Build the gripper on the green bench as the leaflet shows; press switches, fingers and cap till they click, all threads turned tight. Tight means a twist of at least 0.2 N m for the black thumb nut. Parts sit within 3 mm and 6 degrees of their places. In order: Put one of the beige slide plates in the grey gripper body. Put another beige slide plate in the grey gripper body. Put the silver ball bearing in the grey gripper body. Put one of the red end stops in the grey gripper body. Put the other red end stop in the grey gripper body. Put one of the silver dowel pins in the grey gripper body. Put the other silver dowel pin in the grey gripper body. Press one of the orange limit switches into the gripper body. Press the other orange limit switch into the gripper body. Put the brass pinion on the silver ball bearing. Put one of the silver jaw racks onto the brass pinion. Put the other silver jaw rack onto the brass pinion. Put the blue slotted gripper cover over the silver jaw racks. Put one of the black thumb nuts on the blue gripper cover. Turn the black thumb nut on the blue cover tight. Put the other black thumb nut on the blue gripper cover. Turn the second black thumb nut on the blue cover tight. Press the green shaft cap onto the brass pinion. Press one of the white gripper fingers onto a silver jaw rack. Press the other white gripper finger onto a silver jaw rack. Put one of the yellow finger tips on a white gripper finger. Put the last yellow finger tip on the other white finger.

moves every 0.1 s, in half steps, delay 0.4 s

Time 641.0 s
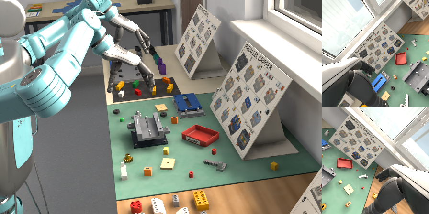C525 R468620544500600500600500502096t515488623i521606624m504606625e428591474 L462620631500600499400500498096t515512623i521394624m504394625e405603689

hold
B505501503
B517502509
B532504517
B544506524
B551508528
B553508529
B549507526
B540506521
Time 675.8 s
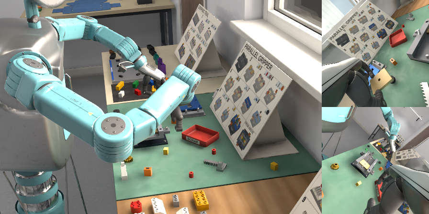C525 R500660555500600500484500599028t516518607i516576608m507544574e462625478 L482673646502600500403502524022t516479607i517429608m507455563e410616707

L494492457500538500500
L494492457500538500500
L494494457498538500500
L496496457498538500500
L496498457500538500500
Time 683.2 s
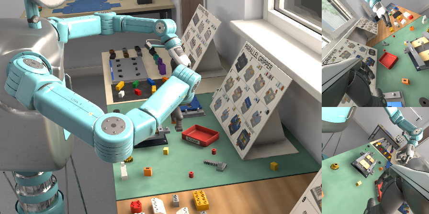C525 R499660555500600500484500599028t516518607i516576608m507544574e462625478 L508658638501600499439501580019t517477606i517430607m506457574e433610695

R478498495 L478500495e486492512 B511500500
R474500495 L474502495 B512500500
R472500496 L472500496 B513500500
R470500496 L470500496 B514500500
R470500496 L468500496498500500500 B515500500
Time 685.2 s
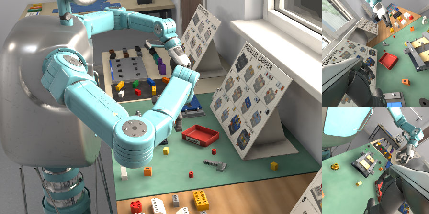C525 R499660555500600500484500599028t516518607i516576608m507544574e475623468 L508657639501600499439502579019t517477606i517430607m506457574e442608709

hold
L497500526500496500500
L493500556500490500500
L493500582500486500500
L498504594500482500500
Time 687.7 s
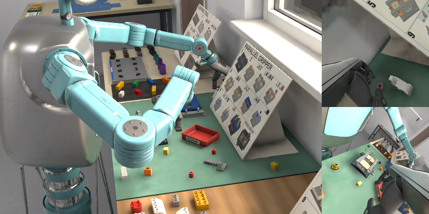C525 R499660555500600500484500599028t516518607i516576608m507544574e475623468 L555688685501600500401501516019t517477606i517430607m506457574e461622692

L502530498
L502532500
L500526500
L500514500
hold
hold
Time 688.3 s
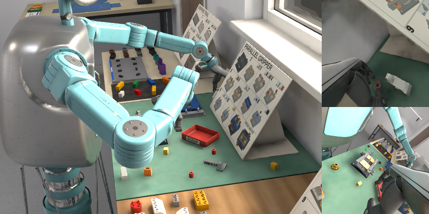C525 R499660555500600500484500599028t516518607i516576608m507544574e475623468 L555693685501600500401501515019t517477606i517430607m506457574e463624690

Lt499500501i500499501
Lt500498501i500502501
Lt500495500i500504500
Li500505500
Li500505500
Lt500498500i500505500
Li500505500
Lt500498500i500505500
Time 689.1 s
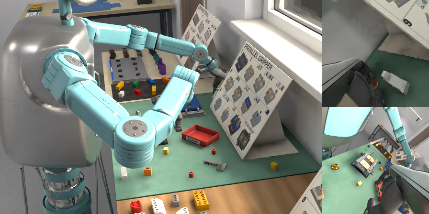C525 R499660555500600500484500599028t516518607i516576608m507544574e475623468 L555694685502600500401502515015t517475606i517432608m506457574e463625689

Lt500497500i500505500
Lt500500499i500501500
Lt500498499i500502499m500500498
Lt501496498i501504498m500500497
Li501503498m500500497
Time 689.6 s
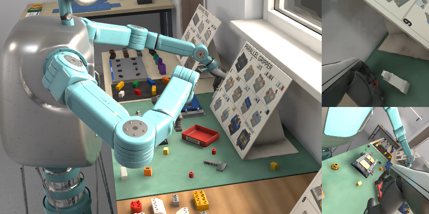C525 R499660555500600500484500599028t516518607i516576608m507544574e475623468 L555695685502600500401502515009t517471606i518438608m506457574e463625689

L500498500t500498499m500500497
L500486500m500500497
L500468500m500500497
L500458500t499501499i500502499m500500497
L500460500m500500497
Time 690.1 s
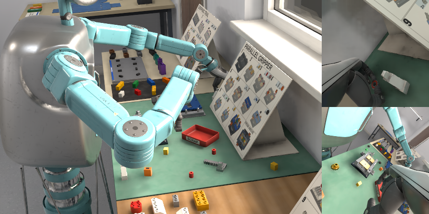C525 R499660555500600500484500599028t516518607i516576608m507544574e475623468 L555695685501600500401501515008t518470606i518438608m506457571e463625689

L500476500m500499498
Lt500498500i500503499
hold
Lm500500501
L498496500
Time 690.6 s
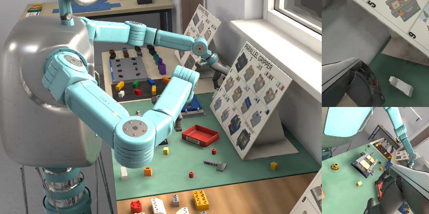C525 R499660555500600500484500599028t516518607i516576608m507544574e475623468 L555686685502600500401502515009t517471605i518438607m506456567e461621693

L484478502500506500500
L464460501500512500500
L436454500500520500500i501504499
L414458495500528500500t500498499m500500499e425472563
L403462485498534500500i501505498m500500498e418472558
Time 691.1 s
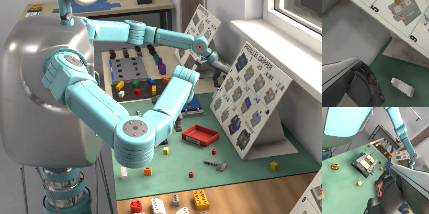C525 R499660555500600500484500599028t516518607i516576608m507544574e475623468 L555685685501600500401501516008t517470606i518438608m506456567e460620695

L403466473498538502500t500497498m500500497
L406472461500540502500t500496498i501506497
L411478454500540502500m500499498
L417480445498538502500
L422482437498538502500
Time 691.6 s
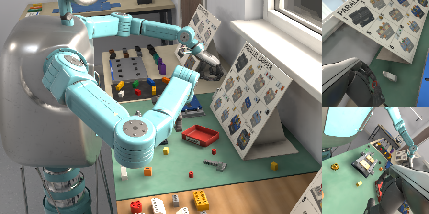C525 R499660555500600500484500599028t516518607i516576608m507544574e475623468 L535674683503600500408502538008t518470607i518438608m506456566e441613709

L429484430500538502500
L434486423500538502500
L438488417500538502500
L441490413498540502500e510496497
L446492408498540502500
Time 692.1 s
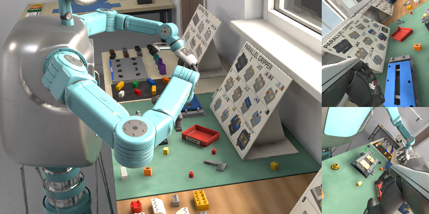C525 R499660555500600500484500599028t516518607i516576608m507544574e475623468 L512668669502600500427502568008t518470607i518438608m506455563e429611714

L448492404500538500500
L450494403500538500500t500497498
L453494401500538502500t500499499i500504498
L455498401500538502500m500501501
L459500402498536500500m500501502e567510465
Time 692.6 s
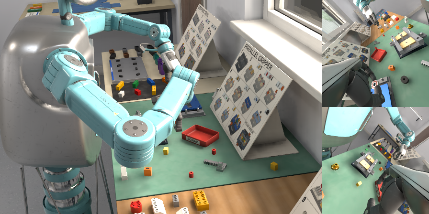C525 R499660555500600500484500599028t516518607i516576608m507544574e475623468 L497665646502600499455501589008t518470607i518438608m506455563e433611713

L459504402498536500500m500501503
L459506402500538500500
L460512408500538500500
L465520417500534500500
L472526440498524500500
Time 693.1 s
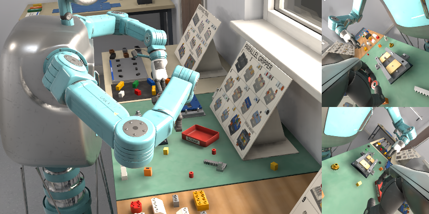C525 R499660555500600500484500599028t516518607i516576608m507544574e475623468 L484665620501600499488501599008t518470607i518438608m506456564e449614705

L483528461498514500500
L492520483
L499508496500502500500
Lm500500501
hold
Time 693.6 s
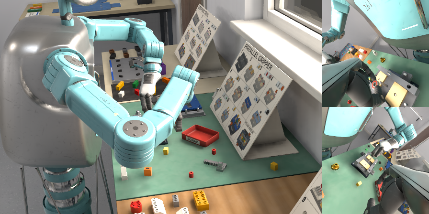C525 R499660555500600500484500599028t516518607i516576608m507544574e475623468 L475670599501600499517501599008t518470607i518438608m506456566e463621691

L500500500
L500502502
L498506502498500498500
L498508502
L500508502
L500508500
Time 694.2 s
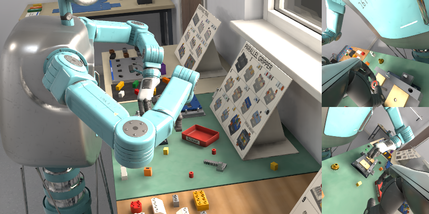C525 R499660555500600500484500599028t516518607i516576608m507544574e475623468 L475672598501600499519501598008t518470607i518438608m506456567e463621691

L500510500
hold
hold
hold
L500508498
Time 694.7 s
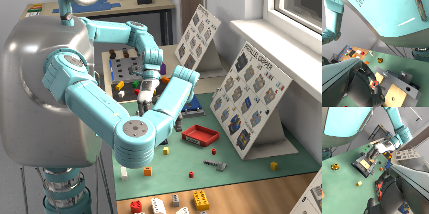C525 R499660555500600500484500599028t516518607i516576608m507544574e475623468 L474674598502600498519502598008t518470607i518438608m506456567e462623691

L500518498
L500524500
L500524500502500498500
L500520500
L500514500
L500510500
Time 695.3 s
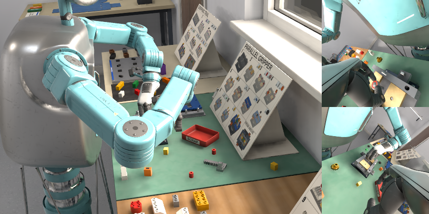C525 R499660555500600500484500599028t516518607i516576608m507544574e475623468 L475677598502600498518502598008t518470607i518438608m506456567e462624691

Lt498498498i501504498m501500500
Lt498497498
Li501505498m500500499
Li501504498
Lt500499499i500501499
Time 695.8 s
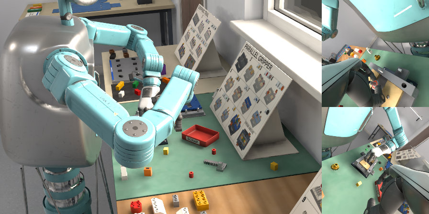C525 R499660555500600500484500599028t516518607i516576608m507544574e475623468 L475680598503600499518501598008t519470607i518438608m506456565e462626690

Lt500501500i500499500m500500501
Lt500502500
Lt500503500i500498500
Lt500503500i500497500
Lt499504500i499496500
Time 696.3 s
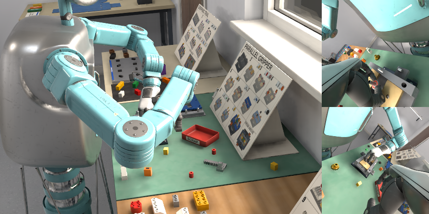C525 R499660555500600500484500599028t516518607i516576608m507544574e475623468 L475680598503600499518500598009t518470607i518438608m506455564e462626690

Lt499502500m500500502
hold
Li500499500
L498500502m501501503e502492500
L498486502
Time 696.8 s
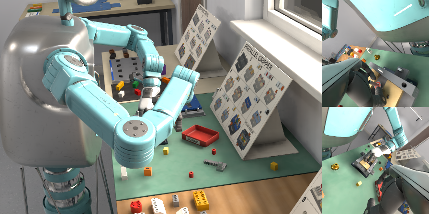C525 R499660555500600500484500599028t516518607i516576608m507544574e475623468 L475680598503600499519501598016t518475607i518434608m506455564e462626690

L498470500
L500452500i500499500m500500501
L500442500m499500504
L500444500m499501505
L500454500m499501505
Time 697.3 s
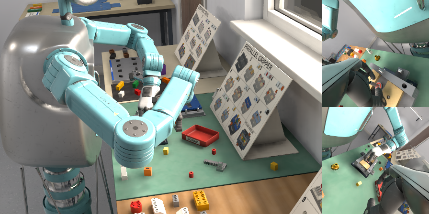C525 R499660555500600500484500599028t516518607i516576608m507544574e475623468 L475677598503600499519500598016t518475607i517433608m507456567e463623690

L502472500t500499500m500500504
hold
hold
hold
Rt501500501i500501502
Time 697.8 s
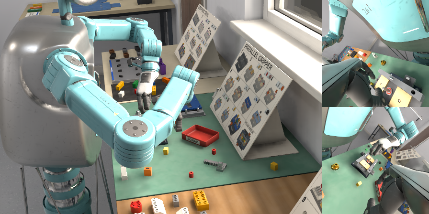C525 R499660555500600500484500599028t516518607i516576608m507544574e475623468 L475665598503600499519500598016t518475607i517432608m506457573e464617691

Rt502496508i499507510
Rt502486515i498518516
Rt498476515i499523513
Rt499476508i501517506
Rt499485502
Rt499494499i501505499
Rt499497499
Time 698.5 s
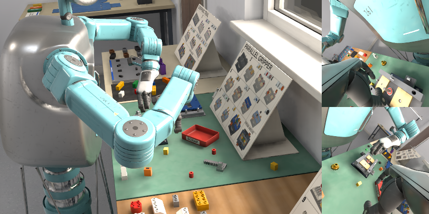C525 R499660555500600500484500599050t518505621i514595624m507544574e475623468 L475665598503600499519500598016t518475607i517432608m506456574e464617691

hold
Rt500498500
hold
hold
hold
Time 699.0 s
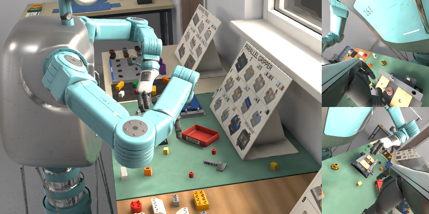C525 R499660555500600500484500599071t515489623i515605624m507544574e475623468 L475665598503600499519500598016t518475607i517432608m506456574e464617691

hold
R506500503500496500500t500502501i500494502 L510490519
R512502504500492500500t500507502i500486502 L523480541
R517502506502488500500t500511501i500483501 L534474561
R521504509502486500500t500512501i500487500 L541472572500500502500
R525506509502484500500t500511500i500489500 L546472581
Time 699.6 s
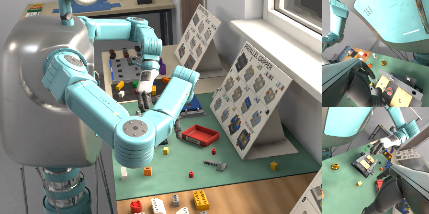C525 R499660555500600500484500599072t515488623i515605624m507544574e476623469 L475664598503600499519500598015t518475607i517432608m506456574e463617692

R529510510502482500500t500510499i500488500 L548474583e468476530
R531512510502480500500t500511500i500488500 L547476585502500502500
R529512510500480500500t500511500i500488500 L549480585
R529512512500480500500t500512500i500490500 L549484585
R529514512502480500500t500510500i500495500 L549488585502500500500
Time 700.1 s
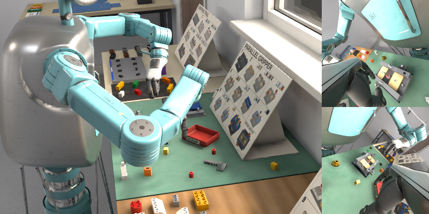C525 R505661557500600502471498596046t516503625i515584625m507544574e480626474 L485657617502600498519501598015t518475607i517432608m506456574e454612702

R531516510502480500500t500509500i500496500 L549496585
R531516510502480500500t500499500 L549502585
R531518512500480500500t500502499i500493499m500500499 L544516580502500502500
R529520512500480500500t500502500i500499500m499500500 L537528569e507500495
R529520512502480500500t500505500 L526536544
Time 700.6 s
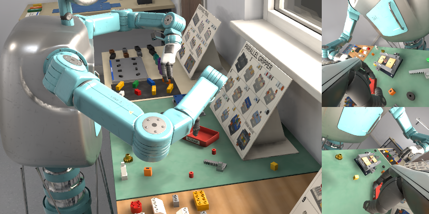C525 R513665560498600503454496589023t515519625i516569625m507544574e487628483 L498653639501600499519501598015t518475607i517432608m506456574e449610705

R529522510502480500500t500504500 L515534522
R531524510500480500500t500501500i500499500 L505522509
R531526510500480500500t500505499i500495499m500500499
R529528512500482500500t500501500i499500500m500500501 L500500500502500500500
R527530510502484500500t499502500i499502500m500500501
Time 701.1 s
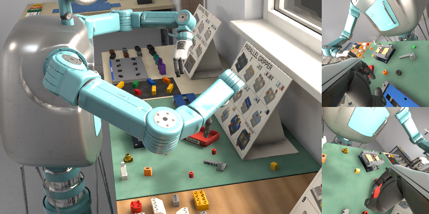C525 R521670563497600504438495578017t516523624i516566625m506544574e492629495 L507658657500600499519501598015t518475607i517432608m506456574e450611704

R521532509500486500500
R515530506500488500500i500502500
R510526503
R506520501500496500500
hold
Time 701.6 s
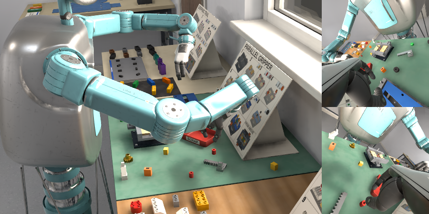C525 R528677565495600505426493567014t515526624i515566625m506544574e496630508 L508660657500600500519500598015t518475607i517432608m506456574e450611704

hold
R500500500
hold
R500504500
R500516500
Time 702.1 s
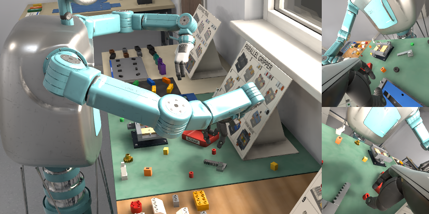C525 R530683566494600505422493563014t515526624i515567625m506544575e497630513 L508660657500600500519500598015t518475607i517432608m506456574e450611704

R500528500
R500530500
R500526500
R500516502
hold
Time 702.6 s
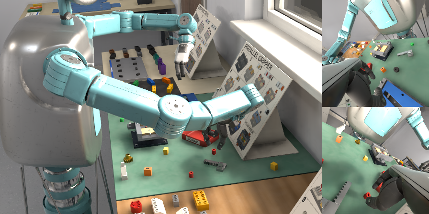C525 R530686566494600504422493563014t515526624i515567625m506544575e497631513 L508660657500600500519500598015t518475607i517432608m506456574e450611704

hold
hold
Rt500504500i500496500
hold
Rt500504500i500496500
Rt500504500i500495500
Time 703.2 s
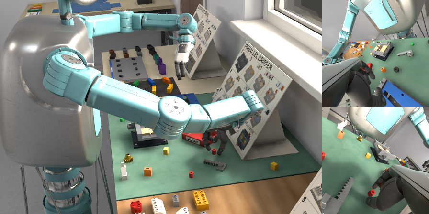C525 R530689566494600505422493563014t515527624i515567625m506544575e496633515 L508660657500600500519500598015t518475607i517432608m506456574e450611704

hold
Rt500504500i500495500
Rt500504500i500495500
Rt500499500i500499500
Rt501503499i501496498m500500499
Rt501507498i502492497m500500497
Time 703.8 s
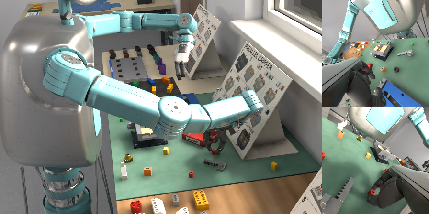C525 R530689566494600505422493563005t515532624i516560625m506544575e496632515 L508660657500600500519500598015t518475607i517432608m506456574e450611704

Rt501511497i501491497
Rm500500497
R500492500t501511497i501491497m500500497
R500476500m500500497
R500462500m500500497
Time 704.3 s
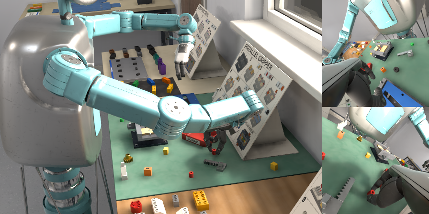C525 R530689566494600504422493563003t515533624i516558625m506544573e496632515 L508660657500600500519500598015t518475607i517432608m506456574e450611704

R500458500m500500497
R500468500e506484487
R500484500m500500497
hold
Rm500500497
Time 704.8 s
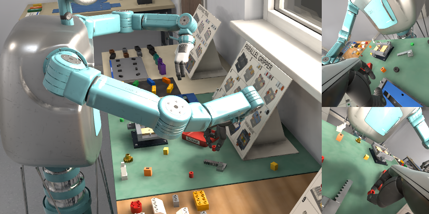C525 R530684566495600504422493563002t515534624i516558625m506544569e497630513 L508660657500600500519500598015t518475607i517432608m506456574e450611704

hold
R491492509500498500500m500500497
R473478523500492500500
R453466538500486498500
R436458554498480498500
